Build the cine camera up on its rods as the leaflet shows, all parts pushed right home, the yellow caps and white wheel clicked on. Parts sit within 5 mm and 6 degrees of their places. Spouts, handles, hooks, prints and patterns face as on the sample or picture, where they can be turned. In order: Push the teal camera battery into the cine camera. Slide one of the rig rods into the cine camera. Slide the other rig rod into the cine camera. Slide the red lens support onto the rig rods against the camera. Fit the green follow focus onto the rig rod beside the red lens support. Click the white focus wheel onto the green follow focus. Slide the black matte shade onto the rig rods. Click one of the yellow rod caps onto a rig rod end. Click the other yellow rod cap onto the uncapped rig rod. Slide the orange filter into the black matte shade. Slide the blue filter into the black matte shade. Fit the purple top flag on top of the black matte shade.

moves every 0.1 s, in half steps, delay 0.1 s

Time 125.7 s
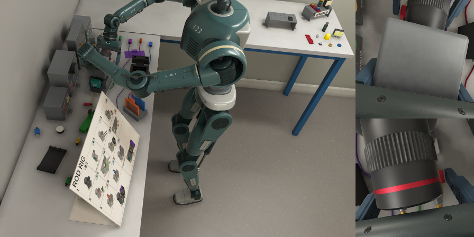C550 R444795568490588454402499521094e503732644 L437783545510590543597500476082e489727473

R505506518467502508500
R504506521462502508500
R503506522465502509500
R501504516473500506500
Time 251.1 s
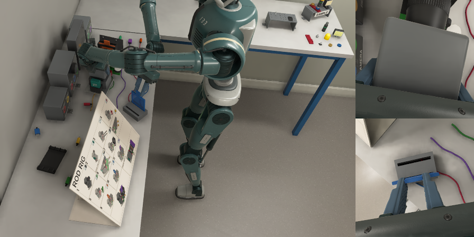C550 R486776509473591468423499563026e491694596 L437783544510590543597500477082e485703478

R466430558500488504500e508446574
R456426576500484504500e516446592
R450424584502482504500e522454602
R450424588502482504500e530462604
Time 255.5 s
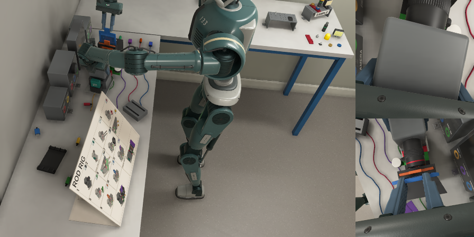C550 R445750578491591459402500520026e508694649 L437783544510590543597500477082e485704478

hold
hold
R496512500
R496520500
R496534500
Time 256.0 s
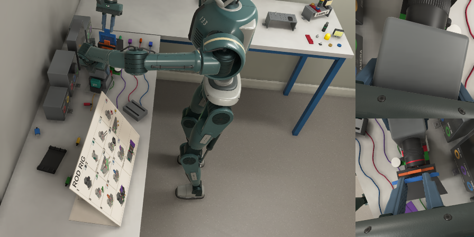C550 R445751578491591459402500520026e508695649 L437783544510590543597500477082e485704478

R496544500e498510498
R496550500
R496548502
R496544502
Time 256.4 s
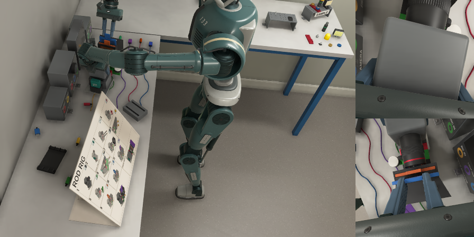C550 R445758578491591459402500520026e507697648 L437783544510590543597500477082e485704478

R496536502
R496526500
R496516500
R496512500
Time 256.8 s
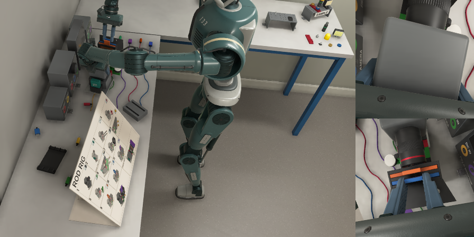C550 R445765578491591459402500520026e507700648 L437783544510590543597500477082e485704478

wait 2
R496508502
R496504502500500500513 L504526508
hold
R496502500 L504524508
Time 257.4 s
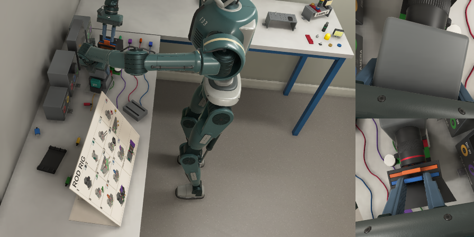C550 R445765578491591459402500520033e507700648 L437783544510590543597500477082e485704478

hold
hold
hold
hold
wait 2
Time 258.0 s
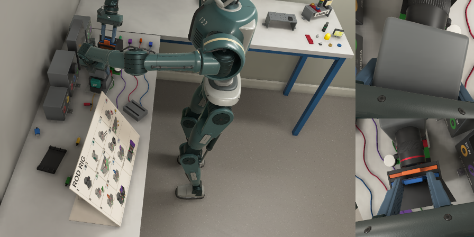C550 R445765578491591459402499520039e507700648 L437783544510590543597500477082e485704477

hold
R498494506
R500486510
R502474518500504500500
R504470524500512498511
R508472528502524498500
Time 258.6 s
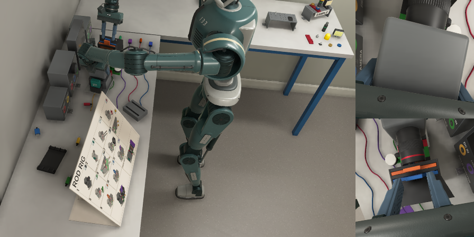C550 R446762580491591459402499521039e508699649 L437783544510590543597500477082e485704477

R514480530504538496500
R518492530504552496500
R520504532504562496500
R522510532504566494500
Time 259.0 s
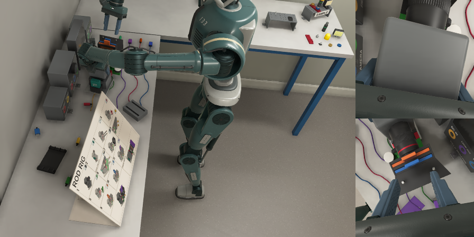C550 R449757586482592465411500546050e514694655 L437783544510590543597500477082e485704478

R522510532504568492500e520474514
R524510530502570492500
R524512532502570492500
R526512532502570492500
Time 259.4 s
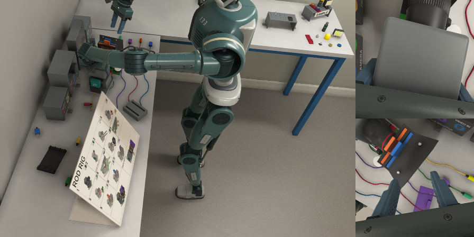C550 R454758592471594479443501582050e518689659 L437783544510590543597500477082e485703478

R526512532500570492500
R528512532500570492500
R528514532498570492500e502492498
R528520530498568490500
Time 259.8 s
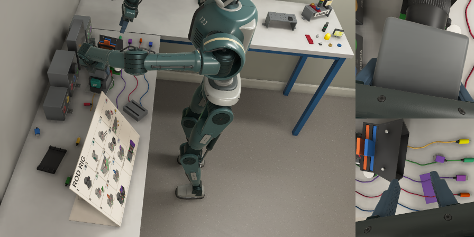C550 R461760599470595497495501600050e520688660 L437783544510590543597500477082e485703478

R526528528498568490500
R526540524498570488500
R526548522498570488500
R524552522498570488500
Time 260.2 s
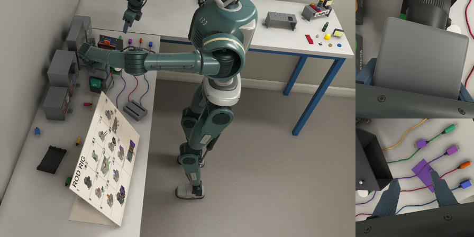C550 R467766605478597510544501590050e519690659 L437783544510590543597500477082e485703478

R524554522496568488500e490518496
R526554520494568488500e492518496
R524554516492568490500
R520556512494564492500
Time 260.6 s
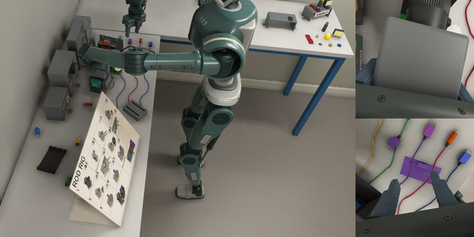C550 R473777609491599515581498559050e517694658 L437783544510590543597500477082e485703478

R512556510494556496500
R504554502498542500500
R496548498500530502500
R492536496502516502500
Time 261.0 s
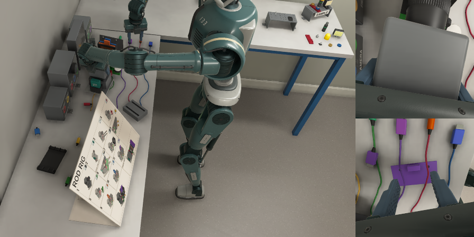C550 R476787610498599514596498528050e516699658 L437783544510590543597500477082e485703478

R492524496502508502500
R494514498
hold
hold
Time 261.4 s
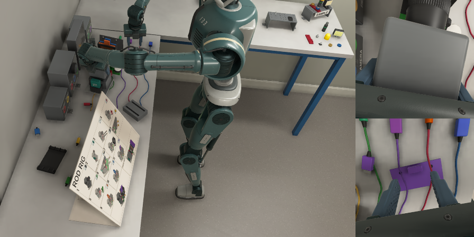C550 R475792609498599515598499520050e514702656 L437783544510590543597500477082e485703478

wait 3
R498500500
hold
R498500502
hold
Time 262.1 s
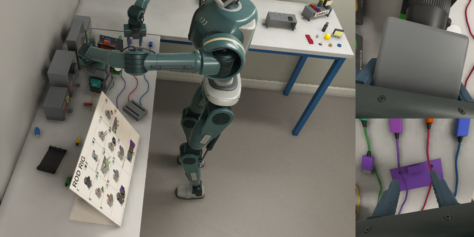C550 R475792609498599515598499520050e514702656 L437783544510590543597500477082e485703478

hold
R498510502
R498520502
R498534504e494510494
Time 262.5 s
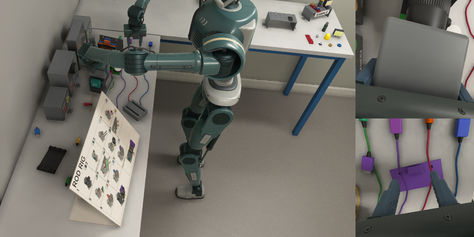C550 R475793609498599515598499520050e514702656 L437783544510590543597500477082e485703478

R498544506e494514494
R498548508e494518494
R496544508
R496530506
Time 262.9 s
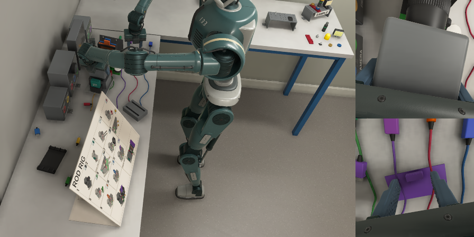C550 R475801610498599515598499520050e512705654 L437783544510590543597500477082e485704477

R498518504
hold
hold
R496502500
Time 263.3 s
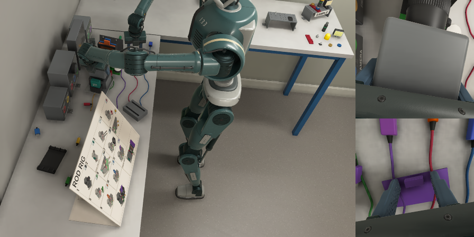C550 R475804611498599515598499520050e512707654 L437783544510590543597500477082e485704477

R496502500498500498467
hold
R498502502500500500500
hold
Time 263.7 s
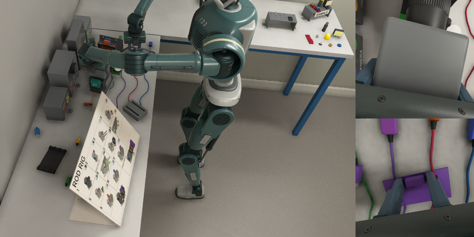C550 R475804611498599515598499520029e512707654 L437783544510590543597500477082e485704477

hold
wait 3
R498496502
R498488500500498500500
R494474500500490500500
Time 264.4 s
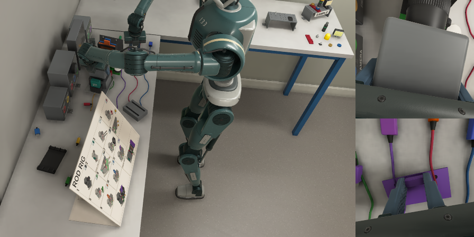C550 R475804611498599515598499520028e512707654 L437783544510590543597500477082e485704477

R492460500500480500500
R488446500500464502500
R486438500498450504500
R482434500498440504500
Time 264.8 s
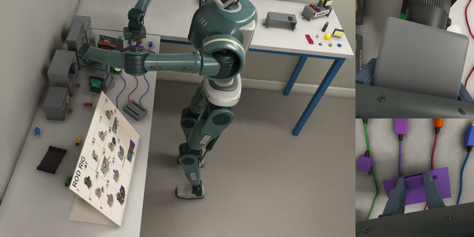C550 R474795611495599514594500534028e514703656 L437783544510590543597500477082e485704477

R480434498498436504500e522462516
R480432496498434504500e522460514
R482432496498432502500
R482432498498432502500
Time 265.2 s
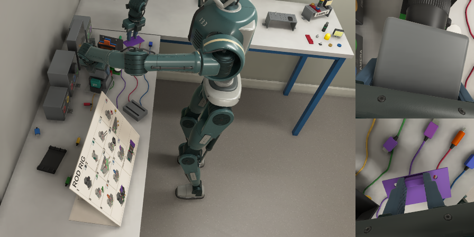C550 R471781610487599508570503572028e519695660 L437783544510590543597500477082e485704477

R482434498496432502500
R482434496496432502500
R482434496496432502500
R482438494496432502500
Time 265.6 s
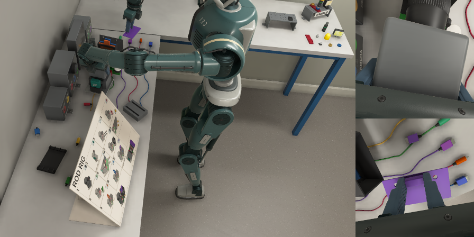C550 R467767609484599498528506596028e525691664 L437783544510590543597500477082e485704477

R480444490496432502500e506482500
R476460482498432500500
R472478472502432500500
R468498462504432500500
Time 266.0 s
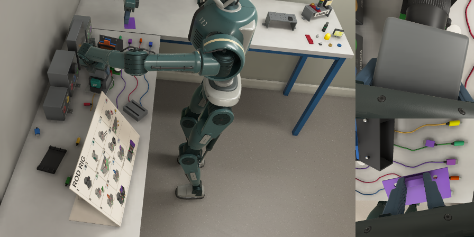C550 R464755607486598488480509598028e526688663 L437783544510590543597500477082e485704477

R464512456504432502500
R460520454506432502500
R460520452506432504500
R460520452504432506500
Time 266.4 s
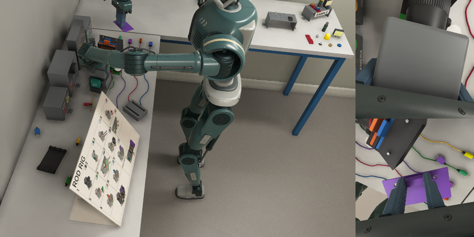C550 R457756598493599486436506577028e516689656 L437783544510590543597500477082e485704477

R460520452504434506500
R464518458504440504500e460508450
R470514464502450504500
R476510474502464504500
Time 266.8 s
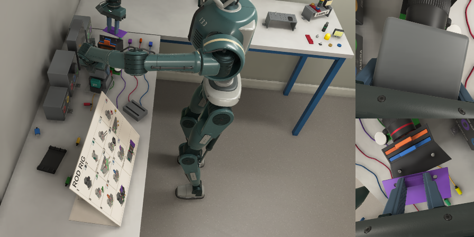C550 R449760587497599487406502535028e504692643 L437783544510590543597500477082e485704477

R484508484500476502500
R492506494500488502500
R496504500
hold
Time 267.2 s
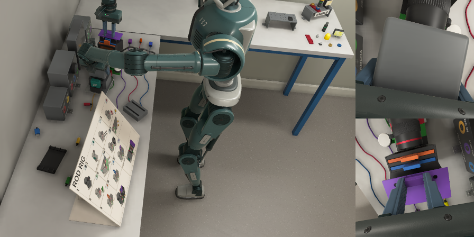C550 R446761583497599487402500520028e503693641 L437783544510590543597500477082e485704477

hold
R496508502
R496514502500500498500 L504526508
R498522502
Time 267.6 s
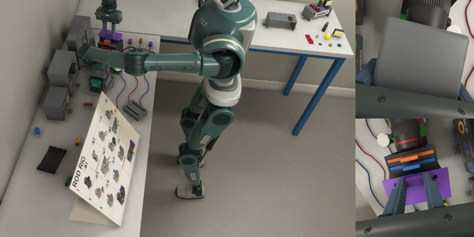C550 R446761584497599487402500521028e503693641 L437783544510590543597500477082e485704477

R498522502 L504528508
R498520502 L504530508
R496516500
R496516500
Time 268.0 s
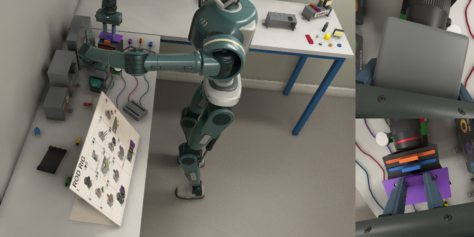C550 R447764584497599487402500520028e502694640 L437783544510590543597500477082e485704477

R496516500
hold
hold
R496514500 L504532508
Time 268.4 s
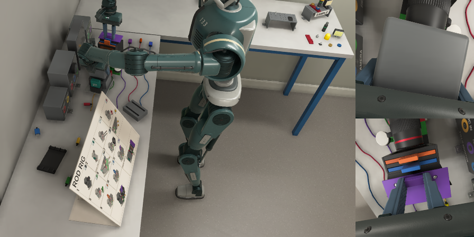C550 R447764584498599487402501520028e502695640 L437783544510590543597500477082e485704478

R496516500
R496520500
R494522498 L504534508
R494522498
R494520500
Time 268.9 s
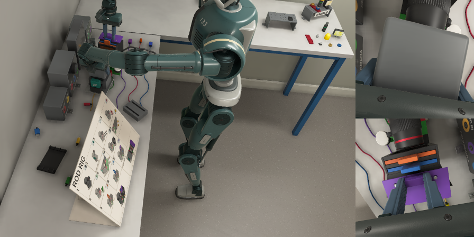C550 R447765584499599487402501520028e502695640 L437783544510590543597500477082e485704478

hold
hold
R496518498
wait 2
R496516496 L504536508
R494512494
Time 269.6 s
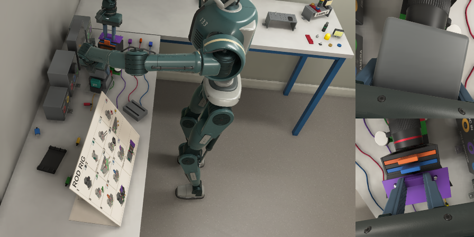C550 R447765584498599487402501520028e502696640 L437783544510590543597500477082e485704478

R494508488
R492502484 L504538508
R492500484
R492502486 L504540508
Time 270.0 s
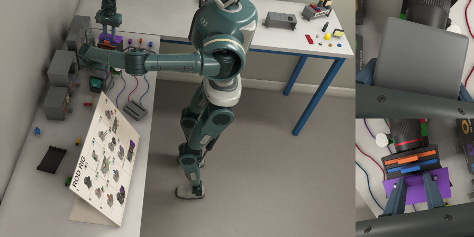C550 R446765583498599488402500521028e501695639 L437783544510590543597500477082e485704478

hold
R494504490
hold
hold
R494508496 L504538508
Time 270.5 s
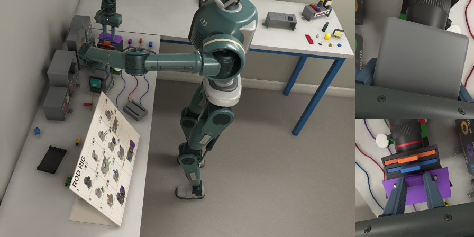C550 R446764582498599488402500521028e501695638 L437783544510590543597500477082e485704478

R496510500 L504536508
R496510504 L504534508
R496510504 L504532508
R496510502
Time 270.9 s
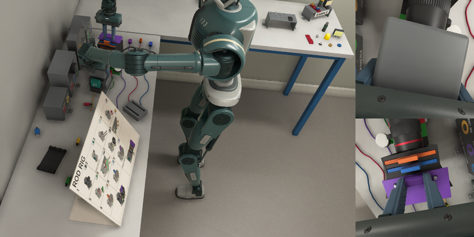C550 R446765583498599487402501520028e502695639 L437783544510590543597500477082e485704477

R496508500
hold
hold
R496504500500500500510 L504526508
L504524508
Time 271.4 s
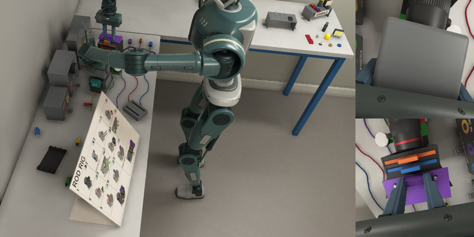C550 R446765583498599487402501520028e502695640 L437783544510590543597500477082e485704477

R498502502
hold
hold
hold
